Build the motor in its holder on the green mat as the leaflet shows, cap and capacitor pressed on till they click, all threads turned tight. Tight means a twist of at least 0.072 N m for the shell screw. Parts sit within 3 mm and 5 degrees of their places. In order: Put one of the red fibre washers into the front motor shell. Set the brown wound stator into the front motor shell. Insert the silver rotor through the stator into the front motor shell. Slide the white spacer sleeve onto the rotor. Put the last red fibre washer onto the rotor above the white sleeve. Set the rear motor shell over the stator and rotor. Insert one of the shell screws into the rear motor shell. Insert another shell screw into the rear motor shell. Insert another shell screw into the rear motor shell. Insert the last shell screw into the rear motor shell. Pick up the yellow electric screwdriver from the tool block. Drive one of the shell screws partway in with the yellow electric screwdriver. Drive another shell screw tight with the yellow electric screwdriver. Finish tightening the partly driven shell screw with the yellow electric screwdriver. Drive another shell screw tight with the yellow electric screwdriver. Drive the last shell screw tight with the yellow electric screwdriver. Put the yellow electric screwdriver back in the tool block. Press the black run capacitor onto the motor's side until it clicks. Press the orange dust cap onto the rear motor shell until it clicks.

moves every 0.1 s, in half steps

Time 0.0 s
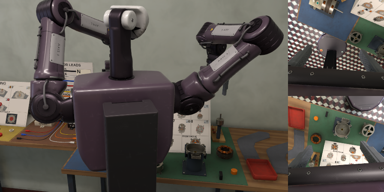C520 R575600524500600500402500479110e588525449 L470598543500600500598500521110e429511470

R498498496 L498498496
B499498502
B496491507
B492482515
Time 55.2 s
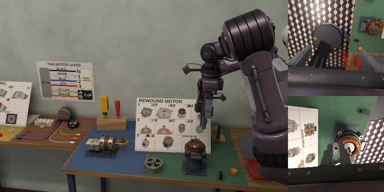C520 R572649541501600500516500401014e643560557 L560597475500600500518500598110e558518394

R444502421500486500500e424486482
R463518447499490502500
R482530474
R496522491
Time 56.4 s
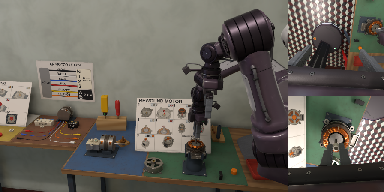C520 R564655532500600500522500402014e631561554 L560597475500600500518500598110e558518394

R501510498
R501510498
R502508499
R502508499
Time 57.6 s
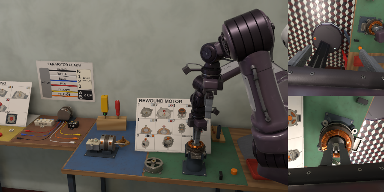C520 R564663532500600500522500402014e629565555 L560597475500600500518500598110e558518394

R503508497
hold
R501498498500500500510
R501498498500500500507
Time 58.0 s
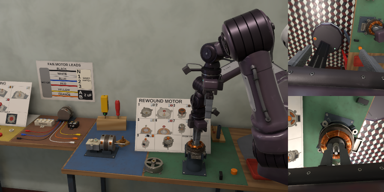C520 R564664532500600500522500402014e629565555 L560597475500600500518500598110e558518394

hold
hold
hold
hold
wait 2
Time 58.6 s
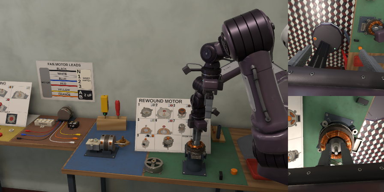C520 R564664532500600500522500402021e629565555 L560597475500600500518500598110e558518394

R501480498
R501458498e504478493
R501448496e506472491
R504446499500498500500 L501498496
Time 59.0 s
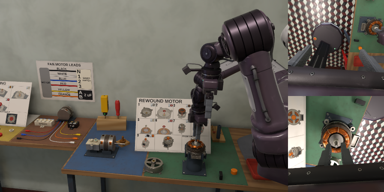C520 R564655532500600500522500402021e630561554 L560597475500600500518500598110e558518394

R514454510500496500500
R529470524500496500500
R546498543500492500500
R561520558501490498500
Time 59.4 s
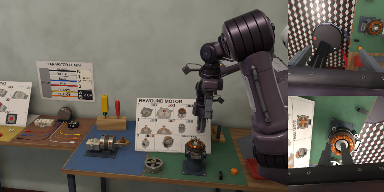C520 R572651540500600500527500404021e639560556 L559597475500600500518500598110e558518394

R572528563501490498500e571520515
R579526562500490500500e578522510
R582520559500492500500e583528508
R582512557502492501500e582532501
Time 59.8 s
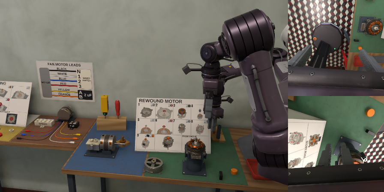C520 R589657554500600499533499406021e657566559 L560597475500600500518500598110e558518394

R571500569502486501500e571528496
R555488581501480498500
R540480589501476498500
R531476593502472499500
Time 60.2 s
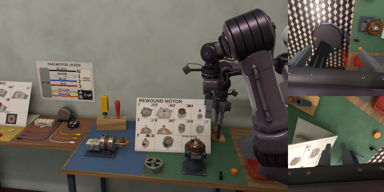C520 R601654573500600499548499412021e671571558 L560597475500600500518500598110e558518394

R526472596502470501500
R522470597500470500500e484482500
R519472598502468499500e468474502
R517476598502468499500e460478504
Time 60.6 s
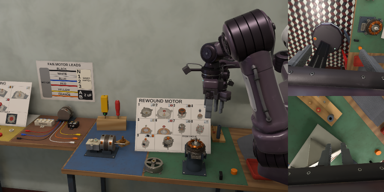C520 R606649595500600499568499426021e669569557 L560597475500600500518500598110e558518394

R516500593502468501500e453486506
R516526589502470501500e446498508
R514556572502476499500e449524513
R511580553502482501500e457544515
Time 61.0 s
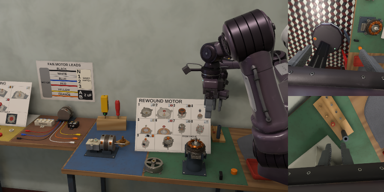C520 R609657613500600499581499441021e659569559 L560597475500600500518500598110e558518394

R508594533502488501500e467556514
R503598519502492501500e466562512
R502600509502494501500e473560509
R501594504e475560508
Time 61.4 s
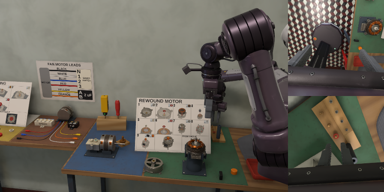C520 R610679618501600500585499447021e652581562 L560597475500600500518500598110e557518394

R500574500e477548500
R499550496e484536500
R499522496e490520499
Re492506500
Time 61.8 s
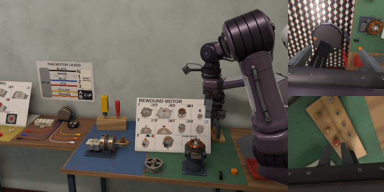C520 R610689618500600500585500447021e650589562 L560597475500600500518500598110e558518394

R501498496
hold
hold
hold
R501512496
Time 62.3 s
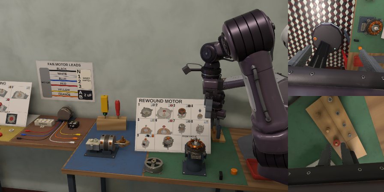C520 R610689618500600500584500447021e650589562 L560597475500600500518500598110e558518394

R503526495
R502526494
R501516496
R501506496
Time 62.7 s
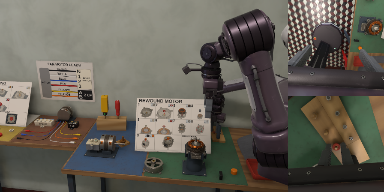C520 R610695618500600500585500447021e648591562 L560597475500600500518500598110e558518394

R501500496
hold
R501496496500500500497
hold
hold
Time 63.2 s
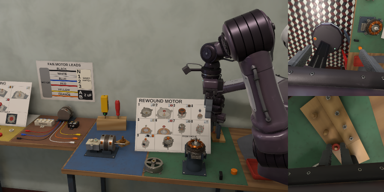C520 R610695618500600500585500447019e648592562 L560597475500600500518500598110e558518394

R501498498500500500497
hold
hold
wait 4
R503496495
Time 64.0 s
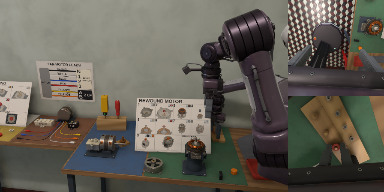C520 R610695618500600500585500447018e648592562 L560597475500600500518500598110e558518394

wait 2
R501498496
hold
R501494496
R501472496
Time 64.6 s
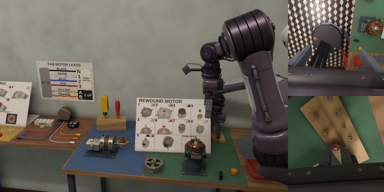C520 R610694618500600500585500447018e649592562 L560597475500600500518500598110e558518394

R501446496
R500420494
R501400490
R498392483
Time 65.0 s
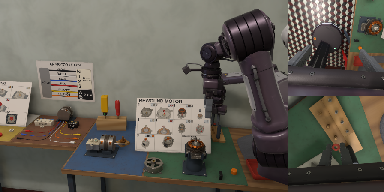C520 R610678617500600500584500446018e655584562 L560597475500600500518500598110e558518394

R496394476
R494400467500502500500
R493408457e523458492
R488422437500504500500e522446489
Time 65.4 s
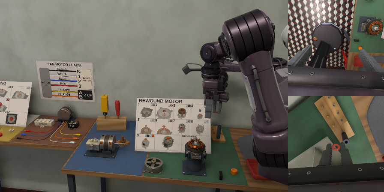C520 R609657611500600500584501446018e662576560 L560597475500600500518500598110e558518394

R483436417500506500500e527446484
R483460402499506498500e524462486
R481484393499506498500e521484491
R473500393498506499500e514494495
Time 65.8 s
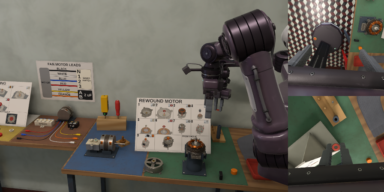C520 R605647591500600501582500442018e669569557 L560597475500600500518500598110e558518394

R464506395498506499500e496492499
R450506402498506499500e472486503
R438506407e451482506
R424506420498504499500e432474505
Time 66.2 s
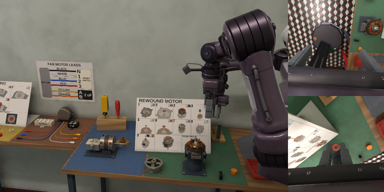C520 R594649570500600501579500439018e665566557 L560597475500600500518500598110e558518394

R414508434e415474502
R409506436499504502500e407478498
R412502433499506502500e411482493
R427496423499510502500e422486490
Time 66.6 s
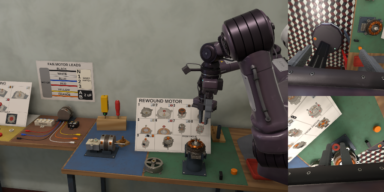C520 R575650556500600500577500436018e646560557 L559597475500600500518500598110e558518394

R446490409499512502500e435490487
R464494403500514500500e445494488
R476506405500516500500e449500489
R487522432499512502500e462508494
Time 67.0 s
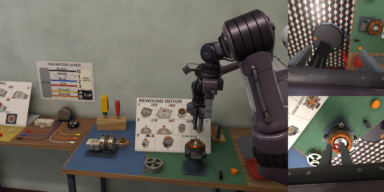C520 R565650536501600501569500428018e633559554 L560597475500600500518500598110e558518394

R494534467
R501528490
R502510499498500499500
hold
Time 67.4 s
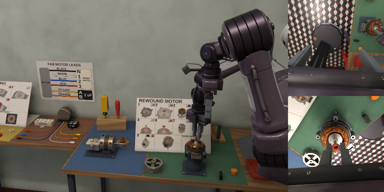C520 R565655532500600500568500427018e631561554 L559597475500600500518500598110e558518394

hold
R501498496
R499502498
R499508498
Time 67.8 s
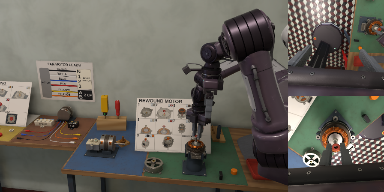C520 R564655532500600500568500427018e630561554 L560597475500600500518500598110e558518394

R500510500
R500510500
R501510498
R501510496
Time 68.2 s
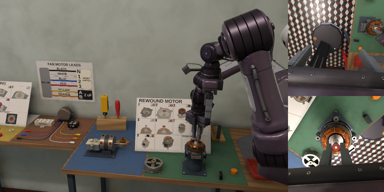C520 R564658532500600500568500427018e630562555 L560597475500600500518500598110e558518394

R501510498501500502500
R501510498
R501510498
R501510498
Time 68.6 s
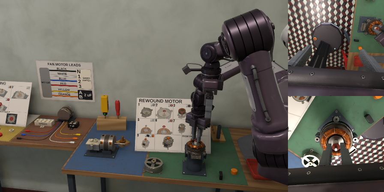C520 R564661532499600500568501427018e629564555 L560597475500600500518500598110e558518394

R501508496
R501506496
hold
R501500498500500500507
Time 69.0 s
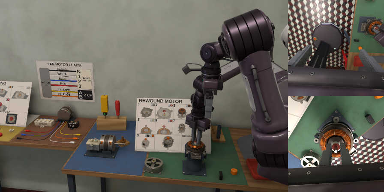C520 R564662532499600500568501427018e629564555 L560597475500600500518500598110e558518394

hold
hold
hold
hold
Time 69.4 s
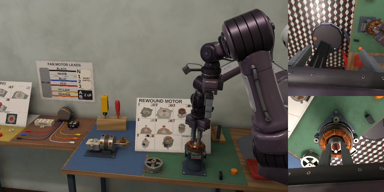C520 R564662532499600500568500427025e629564555 L560597475500600500518500598110e558518394

hold
hold
hold
R502476499
R499452498500502500500
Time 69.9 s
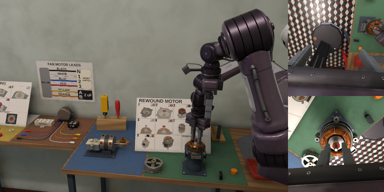C520 R564659532499600500568501426025e630564555 L559597475500600500518500598110e558518394

R485446496500510500500e491474487
R468458496501518498500
R449488499501526498500
R436520499500532500540
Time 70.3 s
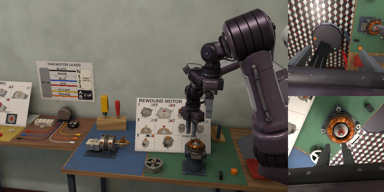C520 R555653532500600500555500417025e625560552 L560597475500600500518500598110e558518394

R432538498500536500540
R432540498500536500540
R435542497501536502540
R435542497501536502540
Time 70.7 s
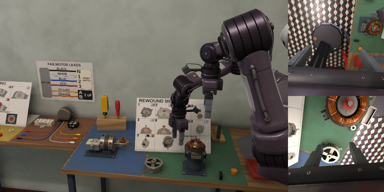C520 R540663532500600500530500405068e610567547 L559597475500600500518500598110e558518394

R432542498500536500540
R432542498500536500530
R432544498501536502500
R434546499501534502500
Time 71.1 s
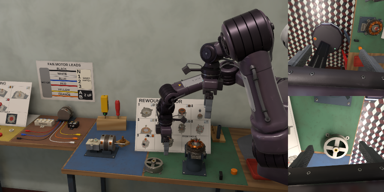C520 R525673532500600500502500400105e596577538 L559597475500600500518500598110e558518394

R438552500502534501500
R444556500502530501500
R461550498501520502500
R480538499499510502500
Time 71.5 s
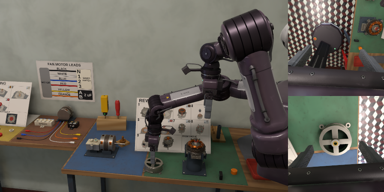C520 R514685532501600500483500401105e585590522 L559597475500600500518500598110e558518394

R496520501499504502500
hold
hold
hold
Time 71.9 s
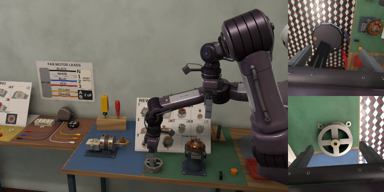C520 R513686532500600500482500402105e583593520 L560597475500600500518500598110e558518394

hold
hold
R506498500
hold
R506498500
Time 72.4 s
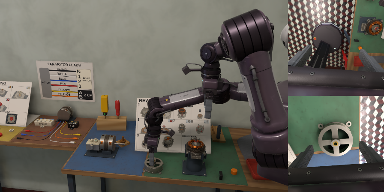C520 R513686532500600500482500402105e584592520 L559597475500600500518500598110e558518394

hold
hold
R506516500500502500500e495512488
R506532500e493526481
